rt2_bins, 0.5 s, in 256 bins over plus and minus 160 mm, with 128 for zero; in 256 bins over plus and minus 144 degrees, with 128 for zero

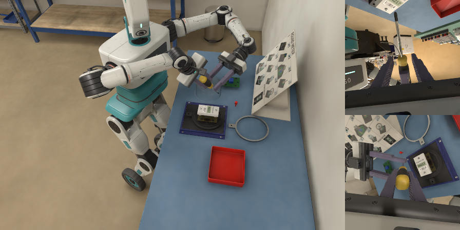R 422 18 271, 16 58 -80, -18 -78 -60, 29. L 431 46 242, -22 -91 -35, 97 -23 0, 50. Base. Camera 852 -764 1057, -42 52 -75, 81 59 -5

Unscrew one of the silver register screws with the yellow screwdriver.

0 128 128 128 128 128 128 255 136 164 142 128 128 128 155 128 128 128
